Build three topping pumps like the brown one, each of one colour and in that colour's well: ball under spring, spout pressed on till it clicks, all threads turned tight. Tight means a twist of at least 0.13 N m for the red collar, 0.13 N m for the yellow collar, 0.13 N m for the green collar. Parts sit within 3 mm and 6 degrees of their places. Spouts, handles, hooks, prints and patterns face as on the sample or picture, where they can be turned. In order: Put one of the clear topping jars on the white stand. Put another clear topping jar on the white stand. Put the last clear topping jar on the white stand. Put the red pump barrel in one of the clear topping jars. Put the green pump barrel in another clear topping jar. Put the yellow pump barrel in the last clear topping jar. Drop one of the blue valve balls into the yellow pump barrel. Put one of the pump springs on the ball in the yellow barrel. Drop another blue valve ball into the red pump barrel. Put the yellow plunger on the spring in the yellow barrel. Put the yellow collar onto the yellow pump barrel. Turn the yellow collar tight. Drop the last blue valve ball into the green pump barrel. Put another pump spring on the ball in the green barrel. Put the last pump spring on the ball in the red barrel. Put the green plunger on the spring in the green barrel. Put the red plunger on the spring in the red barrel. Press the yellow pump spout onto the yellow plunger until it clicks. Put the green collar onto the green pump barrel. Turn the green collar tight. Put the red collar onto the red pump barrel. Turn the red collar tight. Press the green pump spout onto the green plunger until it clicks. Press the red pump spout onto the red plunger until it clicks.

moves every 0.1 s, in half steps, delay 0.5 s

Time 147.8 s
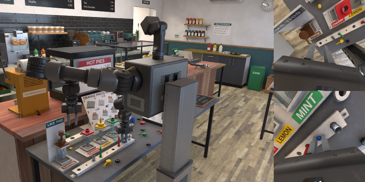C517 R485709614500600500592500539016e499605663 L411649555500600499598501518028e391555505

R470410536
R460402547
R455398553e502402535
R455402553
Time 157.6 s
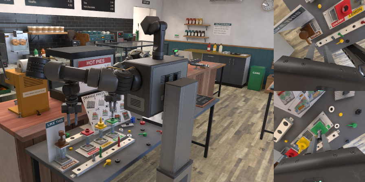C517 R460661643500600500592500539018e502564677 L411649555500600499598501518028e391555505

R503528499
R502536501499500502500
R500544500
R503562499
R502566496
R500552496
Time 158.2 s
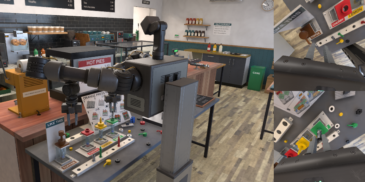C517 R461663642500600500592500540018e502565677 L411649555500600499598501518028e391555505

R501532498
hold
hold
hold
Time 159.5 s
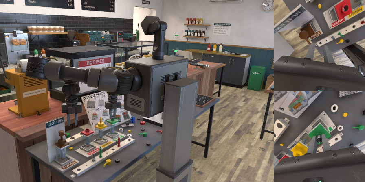C517 R461675643499600500592501540022e501575677 L411649555500600500598501518028e391555505

hold
R501486503e496482500 L506510501
R503472508e504474506 L515522501
R510460530e520464523 L530544502
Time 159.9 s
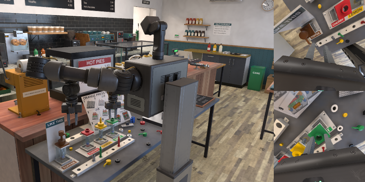C517 R461675643499600500591501540032e501575677 L411649555500600499598501518028e391555505

R521456556 L544562502
R531458585 L558584505
R537462604 L564592506
R540464612 L566594507e501580561
R539464614 L565594504e504584558
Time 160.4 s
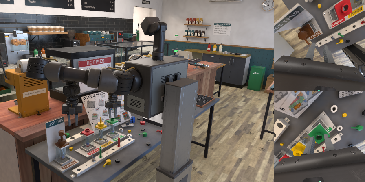C517 R461673643499600500591501540032e502572677 L412651555499600499598501518028e390557505

R540464612 L566594502e510586559
R540466612 L562592502e514586552
R540464612 L553580502
R540464612 L539566502501498498506
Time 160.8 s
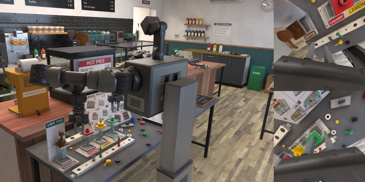C517 R466665657499600500591501540032e511565686 L422666556499600499598501518028e389568515

R538466607 L524546501
R534470596e541474512 L513532500500500500500
R525476571e524478506 L505520498
R515484546e514486503 L503514499
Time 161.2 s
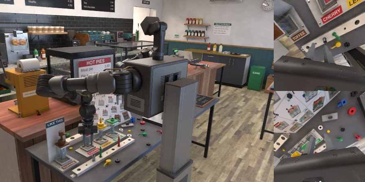C517 R473658679499600499591501540032e526560694 L434684557500600499598501518028e391584526

R507492522e504500502 L501508498
L500506500
hold
hold
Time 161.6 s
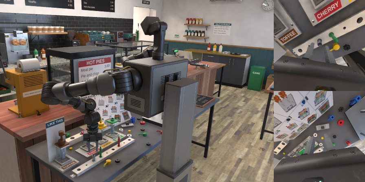C517 R481651699499600499591501540032e536555698 L440694557500600499598500518034e394594530

hold
L501510498502500501500
R500500500 L502522496
L501530494503500499500
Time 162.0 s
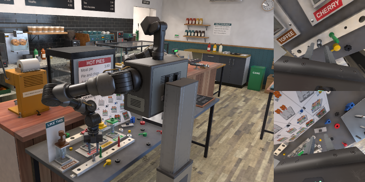C517 R483649705499600499591501540032e538554699 L440696557500600499598500518034e394596530

L502530496
L500520500
L500508500
hold
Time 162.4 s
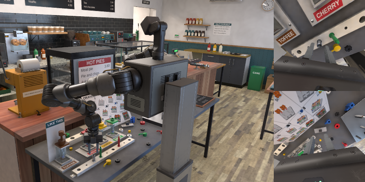C517 R483649705499600499591501540032e539554699 L440697557499600500598501518034e394596530

L500498500500500500480
hold
hold
hold
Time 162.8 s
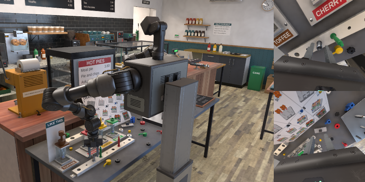C517 R483649705499600500591501540032e539554699 L441702556500600501598500518034e395600527

hold
hold
L500498500
L500488500
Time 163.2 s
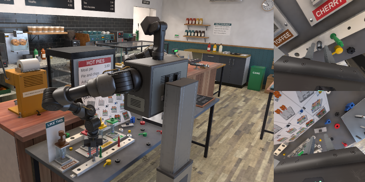C517 R483649705499600500591501540032e538554699 L441702556500600501598500518023e395600527

L500472500
L498450504
L497432510
L489418526e490428533
L482412545
L474408561
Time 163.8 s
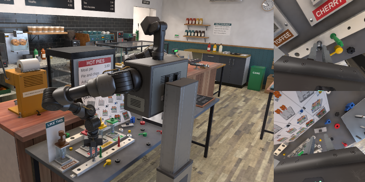C517 R483649705499600500591501540032e538554699 L441702556500600501598500518018e395600527

L470408568
L467406569
L468410571
L466418579
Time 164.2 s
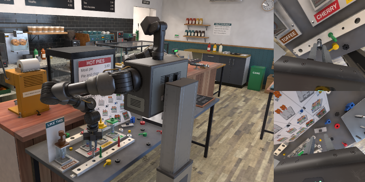C517 R483649705499600500591501540032e538554699 L440690558500600501598500518018e393591530

L464432585e515438537
L462454584e518456540
L466478575
L475498554
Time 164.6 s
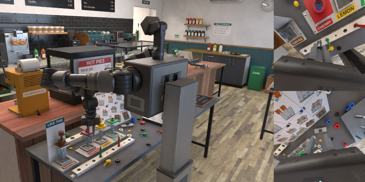C517 R483650706499600500591501540032e538554699 L434672571500600501598500518018e392574536

L485510535
L492514516
L496512507
L499508502
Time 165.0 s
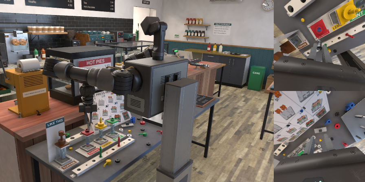C517 R483649705499600500591501540032e538554699 L427658586500600500598500518018e395562543

L499506502
hold
hold
hold
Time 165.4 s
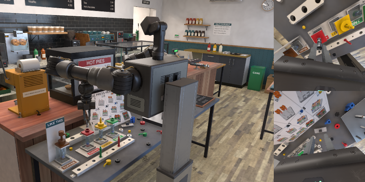C517 R483649705499600500591501540032e539554699 L424659594500600500598500518018e396562547

hold
hold
L502506496
L504514493497500501500
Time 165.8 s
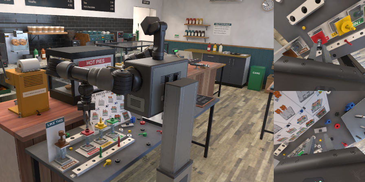C517 R483649705499600500591501540032e539554699 L423661595500600501598500518018e396563548

L504526493
L501534498
L500544500
L502560496
L499568493500500500506
L497568492498500499500
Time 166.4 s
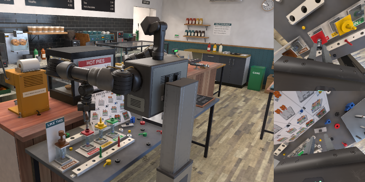C517 R483649705499600500591501540032e539554699 L424662594500600500598500518018e396564548

L496544494
hold
hold
L502524487
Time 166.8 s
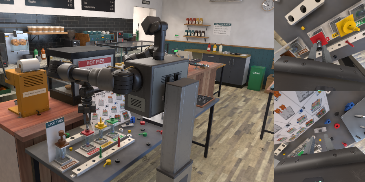C517 R483649705499600500591501540032e538554699 L424666595499600500598501518018e396568549

hold
hold
hold
L502514487
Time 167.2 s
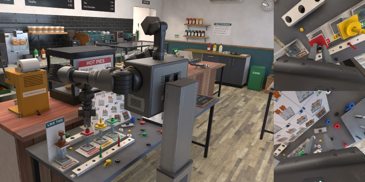C517 R483650706499600499592501540032e539554699 L424672596499600501598501518018e397572550

L502502487
L501488489
L500472491
L501460494
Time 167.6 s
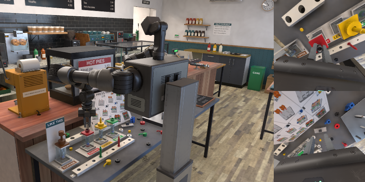C517 R483649705499600499591501540032e538554699 L424672595499600502598501518018e397572549

L501458498e499462497
L502464501
L501472503
L500482500
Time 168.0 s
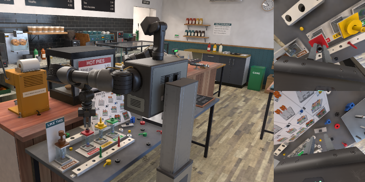C517 R482650706499600499591501540032e539554699 L424671594500600500598500518018e396571549

L498488499
L499492497
hold
hold
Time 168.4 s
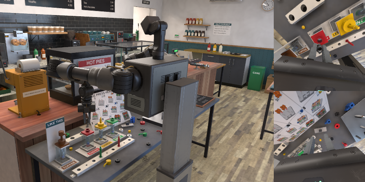C517 R483649705499600499591501540032e538554699 L424663594500600500598500518018e396564548

hold
hold
L500500500
hold
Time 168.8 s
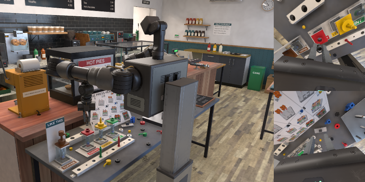C517 R483649705499600500591501540032e538554699 L424661594500600500598500518018e396563548

hold
L500502500504500500500
L501504503511500501500
L500512504522500505500
L500516504531500505500
L499516502533500506500
L499514502531500505500
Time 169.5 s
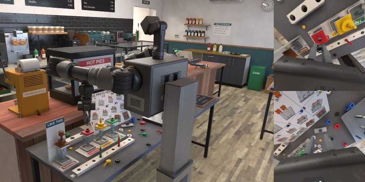C517 R483649705499600500591501540032e538554699 L424661594500600500598500518018e396563548

L501512503523500503500
L501510503515500501500
L501510503508500502500
L499512502
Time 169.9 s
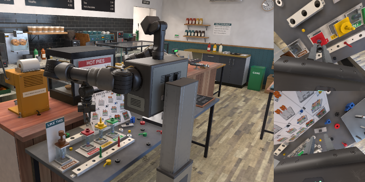C517 R483649706499600499591501540032e538554699 L424663595498599512598500518018e394566542

L500510500
L500506500
hold
L501502498
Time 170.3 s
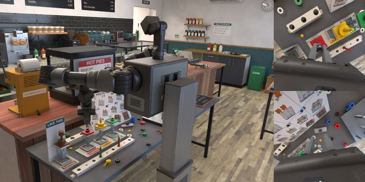C517 R483649705499600500591501540032e538554699 L424665595496596528598499518018e391571533

hold
L500500500
hold
hold
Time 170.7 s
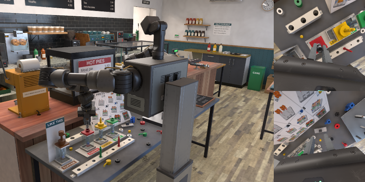C517 R483649705499600500591501540032e538554699 L424667595495595529598500518018e391573532

L501502498
L501506498
L501510498
L500510500
L500510500
L500508500
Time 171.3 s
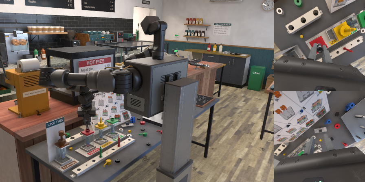C517 R483649705499600500591501540032e538554699 L424667595495595529598500518018e391573533

L501506498
hold
hold
hold
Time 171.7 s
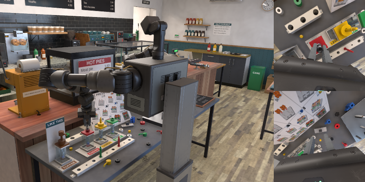C517 R483649705499600500591501540032e538554699 L424669595495595529598500518018e391575532

L500508500
L500514500
L500520500
L500518500
L500514500
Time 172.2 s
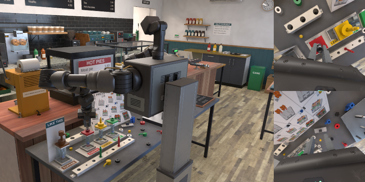C517 R483649705499600500591501540032e538554699 L424670595495595529598500518018e391576532

hold
hold
hold
L500498500500498500514
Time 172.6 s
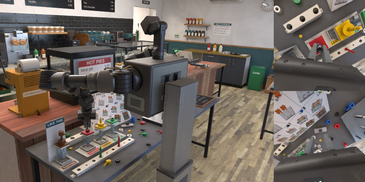C517 R483649705499600500591501540032e538554699 L424672595495596529598500518018e392577532

hold
hold
hold
hold
hold
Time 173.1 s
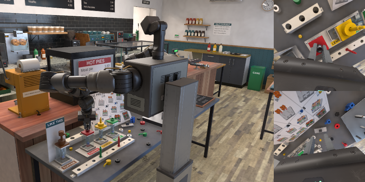C517 R483649705499600500591501540032e538554699 L424674595495595529598500518018e392579532

L502496496490500497500
L504492493479500496500
L505486489463500493500
L510484480453500492495
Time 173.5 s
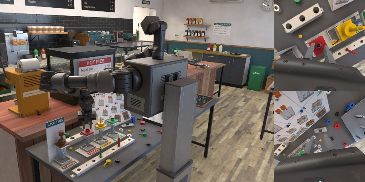C517 R483649705499600500591501540032e538554699 L424674595495595529598500519032e392579533

L524482470462500494500e520464566
L542490456479500498500
L560508439
L571524426
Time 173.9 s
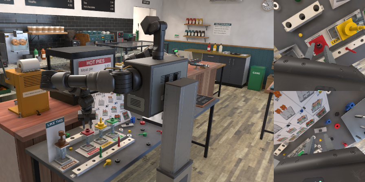C517 R483649705499600500591501540032e538554699 L424673594496597524598500519032e392577536

L575544424
L572554429
L562554444
L549548457
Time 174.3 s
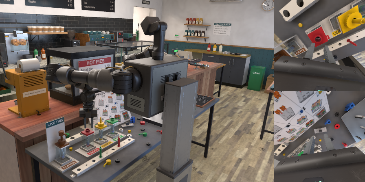C517 R483650706499600499591501540032e539554699 L428670589499600501598500519032e396571547

L531536471
L519528480
L507520490
L504514497
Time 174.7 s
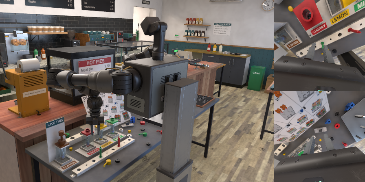C517 R483649705499600500591501540032e539554699 L442677575500600500598500519027e396579548

L500508500
L502506501
Le499496502
hold
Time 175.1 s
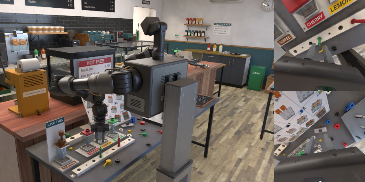C517 R483649705499600499591501540032e539554699 L449685569500600500598500519027e398589549

hold
hold
hold
L500512496
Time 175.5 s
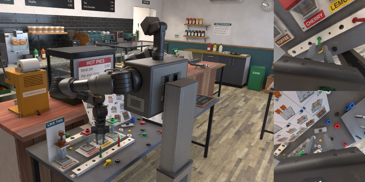C517 R483649705499600500591501540032e539554699 L449687569500600500598500519027e398591548

L499524493
L499538493
L499540497
L501540498
L500534500
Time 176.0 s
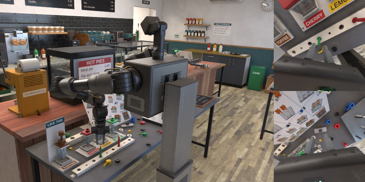C517 R483649705499600500591501540032e538554699 L449687569500600500598500519027e399590549

L500520500
hold
hold
L501500498500500500482
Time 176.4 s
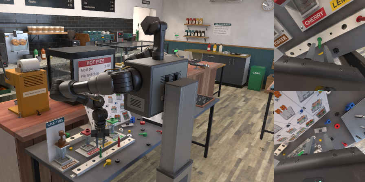C517 R483649705499600500591501540032e538554699 L449693568500600500598500519027e399595547

hold
hold
hold
hold
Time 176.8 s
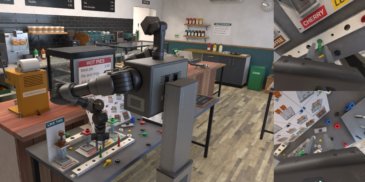C517 R483649705499600500591501540032e538554699 L449698568500600500598500519027e400599545

hold
L502498501500500500497
L502488501
L500474500
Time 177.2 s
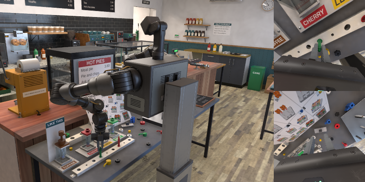C517 R483649705499600500591501540032e538554699 L449698567500600500598500519012e400599545

L500452504
L501436512
L505430534
L510432559e510434559
L515434581e518432570
L515434590e526434569
